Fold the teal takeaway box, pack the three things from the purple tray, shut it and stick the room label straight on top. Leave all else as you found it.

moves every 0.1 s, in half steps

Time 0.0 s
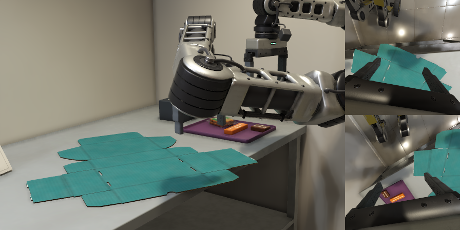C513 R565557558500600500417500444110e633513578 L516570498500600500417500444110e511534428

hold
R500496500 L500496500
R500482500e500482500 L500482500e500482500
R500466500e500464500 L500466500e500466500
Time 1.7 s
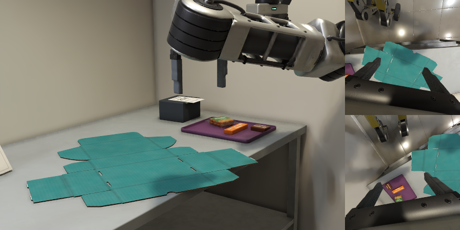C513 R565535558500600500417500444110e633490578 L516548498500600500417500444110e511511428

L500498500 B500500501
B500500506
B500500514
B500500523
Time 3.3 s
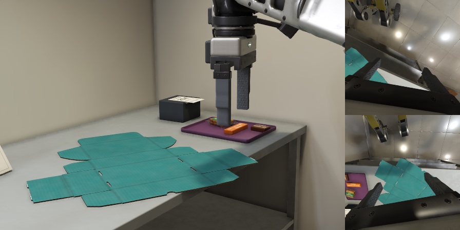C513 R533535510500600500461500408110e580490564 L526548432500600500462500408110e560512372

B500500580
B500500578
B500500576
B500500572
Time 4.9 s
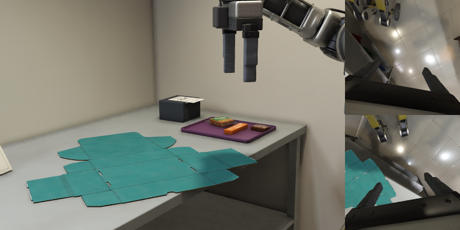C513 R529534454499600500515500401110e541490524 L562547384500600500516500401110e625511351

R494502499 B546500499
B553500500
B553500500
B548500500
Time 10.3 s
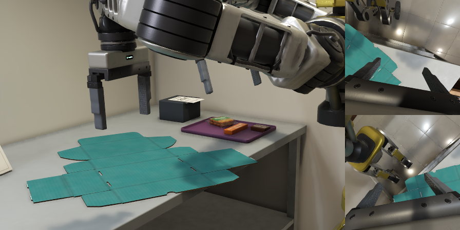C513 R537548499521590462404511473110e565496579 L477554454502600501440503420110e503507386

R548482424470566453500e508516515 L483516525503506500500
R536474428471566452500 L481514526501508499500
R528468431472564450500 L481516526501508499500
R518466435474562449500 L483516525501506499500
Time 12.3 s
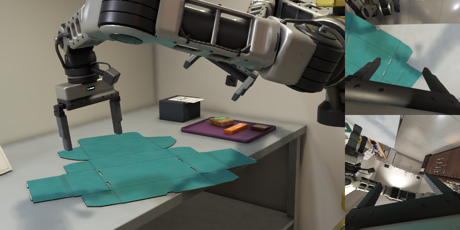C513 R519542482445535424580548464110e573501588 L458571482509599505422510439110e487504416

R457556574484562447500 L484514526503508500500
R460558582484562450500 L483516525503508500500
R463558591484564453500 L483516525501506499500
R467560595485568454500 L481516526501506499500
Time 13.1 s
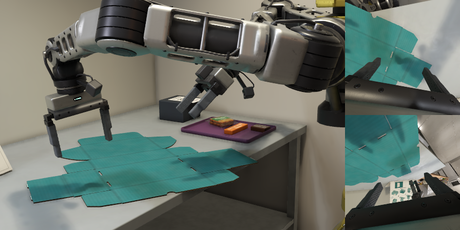C513 R508567522433571479516487402110e579509594 L450579493512599506416514448110e483510430

R516552583484570458500e506504505 L485520522501508499500e497510533
R526550575483570457500e504506504 L487524520501508501500
R534546564480568457500e507510507 L489528515503508500500
R539542552477568460500e507512507 L492530512501508499500
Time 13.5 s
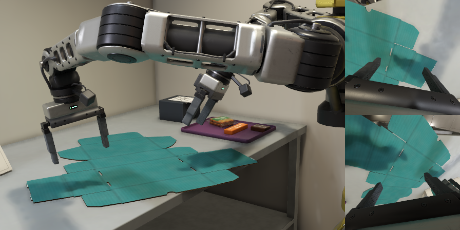C513 R514578537453588498459477412110e580510595 L447584497514599506413515453110e482513437

R541536538476568461500e504510504 L495534509501506499500
R541530524473570462500e501510501 L497536506501506499500
R537524510471570463500 L500534500501508499500
R533524500472564469500 L500532500501508499500
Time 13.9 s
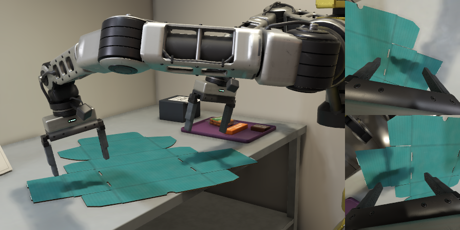C513 R523584542479598496415480451110e581513596 L447592498515599506411516459110e482518440

R518554498482538481500 L500534500501506499500
R506584500493512493500 L500536500501506499500
R501574499 L500532500
R501546499e490516496 L500528500
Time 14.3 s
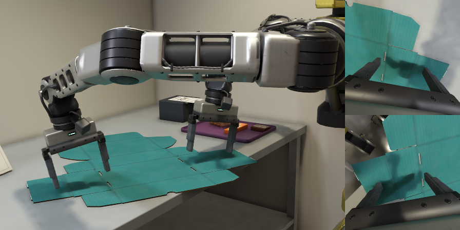C513 R525599541484598493409482462110e580522596 L447599498516598506409518462110e481522441

R500528500e493508496 L500524500
R500522500 L500522500
R500512500
R500506500500500500500 L500506500
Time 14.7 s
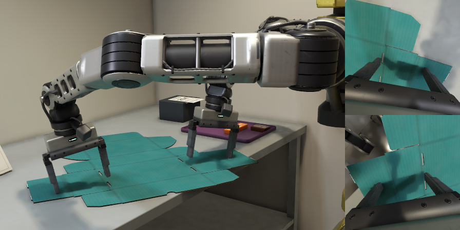C513 R525602541484599493409483462110e579523596 L447602498516599506409517461110e481524442

hold
hold
R495508514499492501500 L508508494500494500500
R490510532499484501500 L518510489501486499500
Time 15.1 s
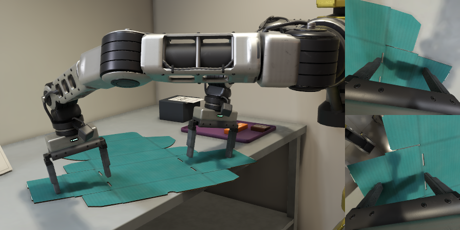C513 R524602542485599493410483460110e579523596 L447602498514599507410516460110e481524441

R485510546500478503500 L526510483500478497500e500486465
R480510552500474503500 L533512482500474494500e500484465
R476510556500472506500 L539510481500470494500
R473510559500468506500 L544510481500468494500
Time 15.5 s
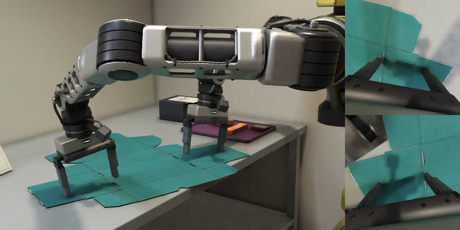C513 R520602553487599490419484443110e582523597 L454602495511599510420515443110e481520433

R470510559499466504500 L547510484500468494500
R467512559499466504500 L549510485501466493500
R466510555500466506500 L552510488501466493500
R464510551499468504500 L552510491501468493500e504504466
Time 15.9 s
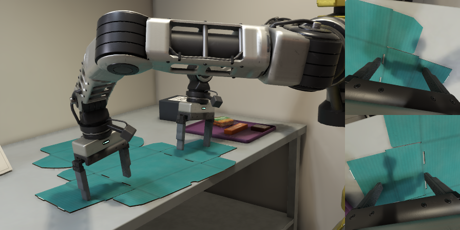C513 R514602565491599488435485425109e583524598 L464602492509599513435515426110e482516426

R465510547497470506500 L549512494500470494500e503508473
R468510541497470506500 L547510497500472494500
R470510535497474506500 L542510498501474493500
R476508527497480503500 L535508500503480494500e502508483
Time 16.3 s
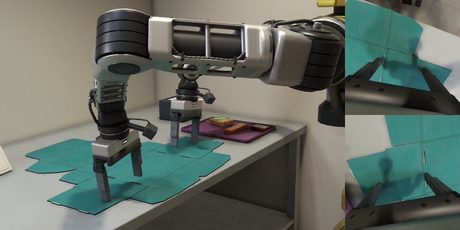C513 R508602573492599486450484415109e580526596 L472602492507599514450515415110e483516422

R484498515497488503500 L523498499503488494500e502514483
R496488510 L508486497e503506481
R520480526506500500500 L480478487499500499500
R542484546513504495500e530474514 L454480474494502503500e501498493
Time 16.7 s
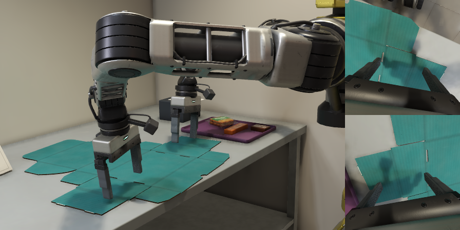C513 R510599578494599489452487413110e581525597 L470599490507599513452515413110e483516419

R548506555515506492500 L436492469490504505500e500498500
R543526548514508491500 L431504466488506508500e498498511
R528534529 L436518472488506508500
R509530508 L447528478492504506500
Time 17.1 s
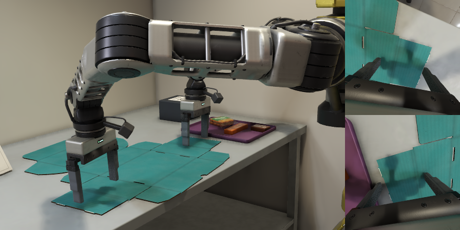C513 R518603586498600496448496415110e586524599 L458600484503600505449506414110e483517420

R499518501 L470534486494502503500
L490530496
L499518501
R499510499499498501500
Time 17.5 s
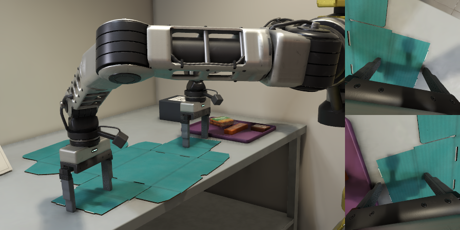C513 R518604586499600498447497415110e585525598 L454605482501600502448502415110e482519423

hold
hold
R490506491 L505506507
R482504484 L509506514
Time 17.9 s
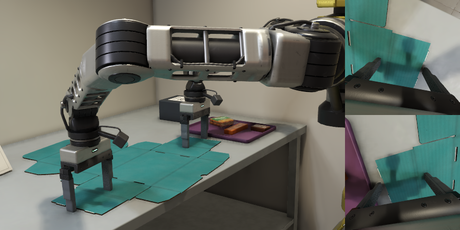C513 R517605585499600498448498415110e584525598 L454605482501600502448502415110e482519423

R479504478 L512504519501498499500
R484504479 L514504521
R489504482
R491502483 L511504515
R491496483 L511498515
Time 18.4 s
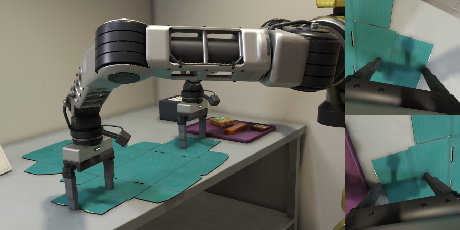C513 R515605584499600498448498415110e582525597 L455605484501600501449502414110e482519424

R489488482 L511490515
R489478482 L509478517
R489470479 L511470518
R486464477 L515466522
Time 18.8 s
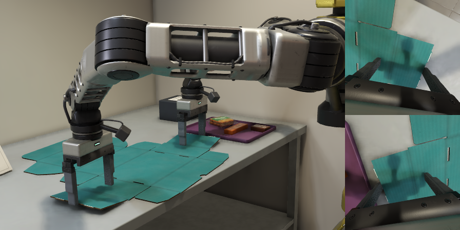C513 R515601584500600499448499415110e583523598 L455601484501600500449501414110e482518423

R485462475494498503500e493480496 L515464525
R485466472 L517464526
R483474474 L517472526e502484504
R486490477 L514490523e500488508
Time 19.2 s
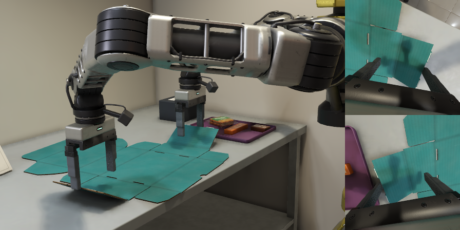C513 R514594581500600499448499415110e581519597 L456593486500600500449500414110e483514424

R488504478494498503460 L514506521506502497460e499500507
R488510481494498503460 L512510519507502495460
R486510477492498506460 L512510519507502495460
R480520465486496506460 L518520530511504491460
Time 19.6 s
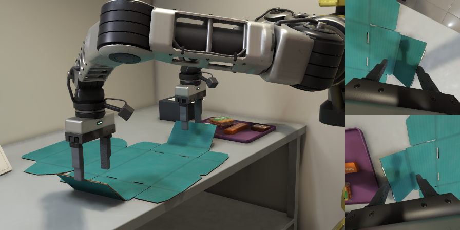C513 R515591583501600503447503415070e581517596 L456591485498600498450497414077e483512425

R482534467485496505460 L518532530512504490460
R485540475487496505460 L515538525511502491460
R497502497495500506472 L504502504508500497465
hold
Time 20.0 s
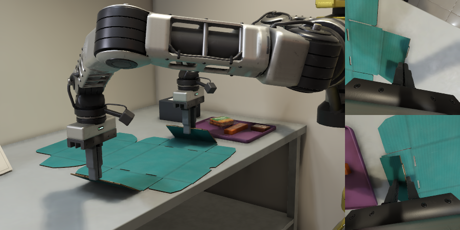C513 R513594579500600499448499414019e580520596 L458594488501600501449502414000e483514425

hold
R498510496
hold
L499500501
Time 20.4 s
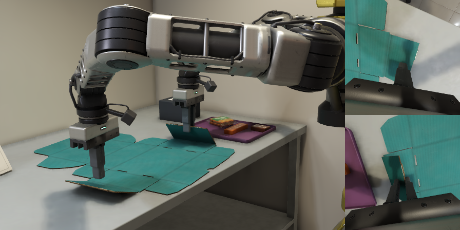C513 R512593579499600499448499414016e580519596 L458594489502600503448504415000e483514425

hold
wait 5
R499502501500500500500
hold
R499504499
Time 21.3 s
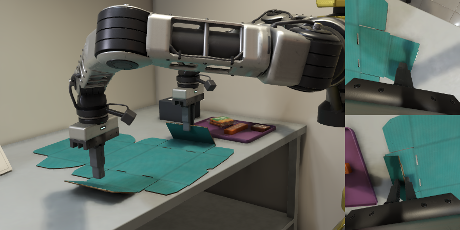C513 R512592579500600501448501414013e580519596 L458594489502600503448504415000e483514425

hold
R500508497496500502540 L499502501500500500540
R498508496496500502540 L497502500500500500540
R499506499496500502540 L500502500500500500540
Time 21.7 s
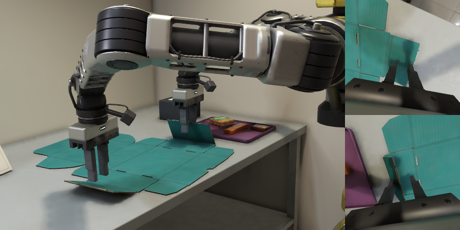C513 R512593579500600500448500414040e580519596 L458594489502600503448504415028e483514425

R500500500499500501540 L500500500500500500540
R500500500499500501540 L500500500500500500540
R500500500500500500540 L500500500500500500531
R500498500500500500540
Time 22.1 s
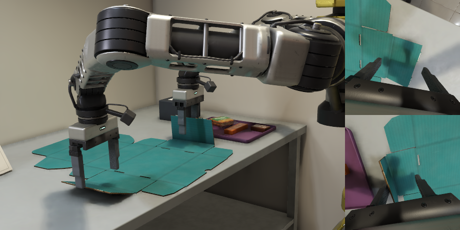C513 R512593579499600499448499415065e580519596 L458594489502600503448504415106e483514425

R500498500500500500530
hold
hold
L500500500
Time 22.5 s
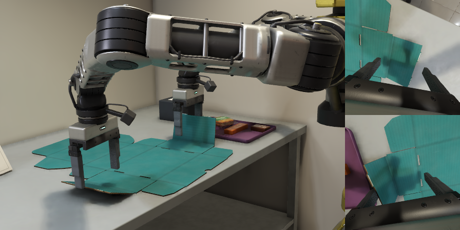C513 R512593579499600499448499415110e580519596 L458594489502600503448504415110e483514425

R499476499496498502500 L500474500
R498442496494498503500 L500436500
R498446496 L500438500
R501476499
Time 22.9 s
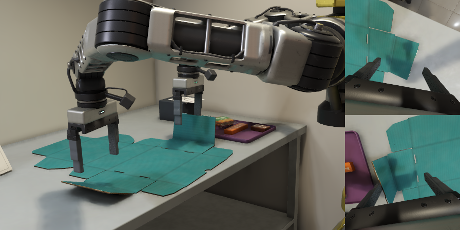C513 R512584578498600497449496414110e582516597 L458584489501600503448504415110e483510423

R500498500 L500500500
hold
hold
L500500500
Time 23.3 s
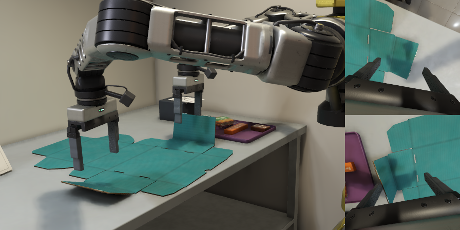C513 R512584578498600497449496414110e582516597 L458584489502600503448504415110e484510423

R505502513 L499506499500500500460
R519508544496502502500 L496524499
R528516564494504503460 L490542499
R520528543e527510512 L490548499e495516514
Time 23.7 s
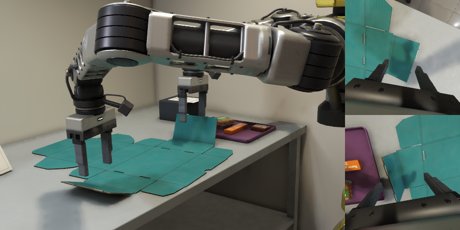C513 R516586586497600494447494415108e588518599 L457589489502600503448504415070e483513424

R505534513499500501500 L489548498
R497536497 L487548496500502500500
R500532497 L490544496
R500518500 L494524500
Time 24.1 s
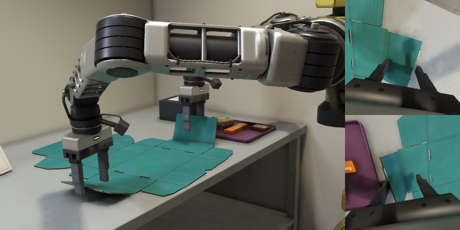C513 R516594588496600494448493415070e588521600 L454600488502600503447503415070e482517426

hold
hold
R499500499500500500460
R499500499500500500460
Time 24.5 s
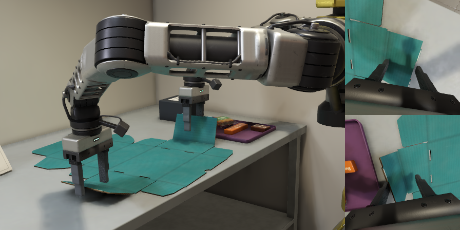C513 R516594588496600494448493415065e588521599 L454600488502600503447503415070e482518427

R500500500500500500460
R500500500500500500466
hold
hold
L501500501
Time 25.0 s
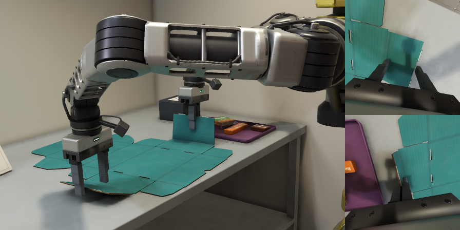C513 R516594588496600494447493415002e587521599 L454600488502600503447503415070e482518426

L507500510
L512496519
L514482521
L514470521
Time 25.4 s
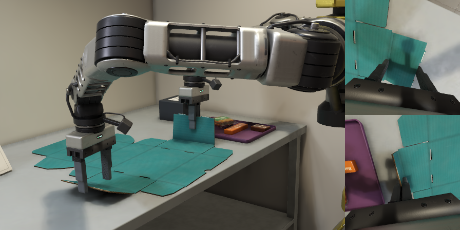C513 R516594588497600495447494415002e587521599 L456599491502600502448503415071e482517428

L515466525
L517470529
R498500496 L518478530
L517488526e500490521
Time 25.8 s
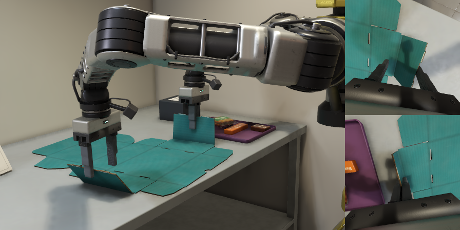C513 R516594588497600495447494415002e587521599 L459592496502600502447503415070e482514431

L511508518e499496518
L506520511
L503516506
L501506501
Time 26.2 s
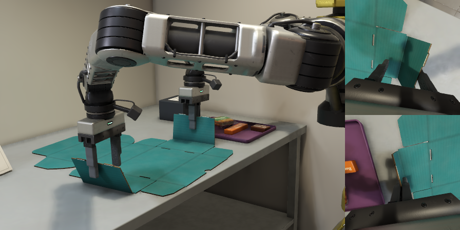C513 R516594588497600495447494415002e587521599 L461594498502600502447503415070e482514433

hold
L500500500500500500460
L500500500500500500460
L500500500500500500460
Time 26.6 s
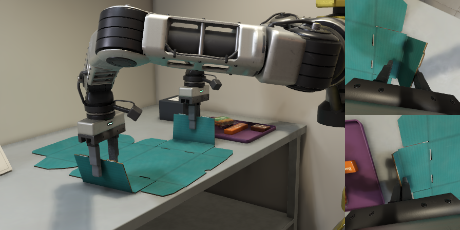C513 R516594588497600494447493415002e587521599 L461594498502600503447503415034e482514433

L500500500500500500466
hold
hold
hold
hold
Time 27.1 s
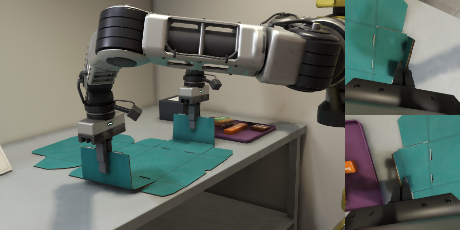C513 R516594588496600494447493415002e587521599 L461594498502600503447503415002e482514433

R492494479501498499500 L495500482
R486488460 L490498464
R481484450503498497500 L487496455
R482480451503498497500 L487492461
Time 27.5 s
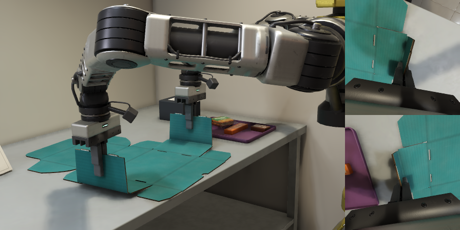C513 R513591580498600497448496415002e583520598 L458594491502600502448503415002e482514427

R484462461500500500500e483476489 L498468485501500499500
R485440470494500503500e493470493 L510442512504500498500
R477430463492498506500e491474492 L523430537507500495500
R470434450489498506500e484478488 L532434554511500494500
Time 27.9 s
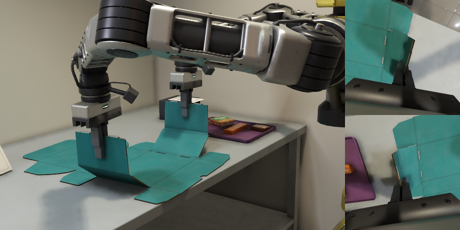C513 R509579572497600495448494415002e580514595 L461581493503600505448506415002e483510425

R460448437483498509500e480488487 L540450566517500491500
R463468439478500512500e486500492 L538468565519500488500
R495500490478500512500e528518517 L508500515519500488500
R529528548481498512500e564530537 L473528456519500488500
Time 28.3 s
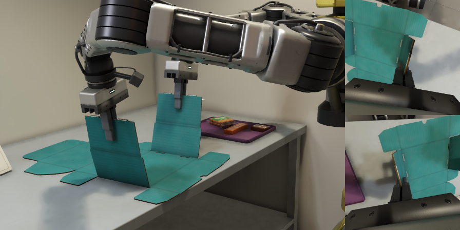C513 R505573565490598484448481416002e579513595 L465576501509598515448518416002e483509426

R541556570482498511500 L459556432519500488500
R537570564485500508540 L463570439517500491540
R523552537490500505540 L479552467510500495540
R509522514496500502540 L493522490503498497540
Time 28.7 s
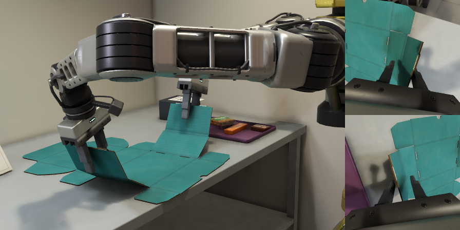C513 R512584577484595474450469419050e592521601 L458587489516595526450531419045e484518414

R503500503499500501519 L499500499500498500518
hold
hold
R499494504501500499520 L497494500499500501520
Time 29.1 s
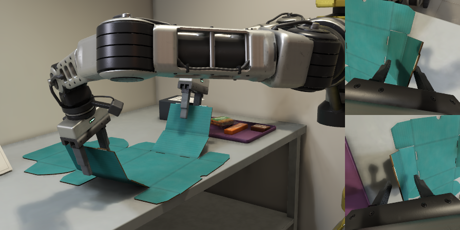C513 R513584577484595473451469419059e592522601 L458587489516595526450531419060e484518414

R491464513512500492500 L486460498492500506500e499472513
R478436521521500489520 L473430503482500511520
R452446513519500488500 L466436528482500511500
R428476502514500491500 L463462558483500509500
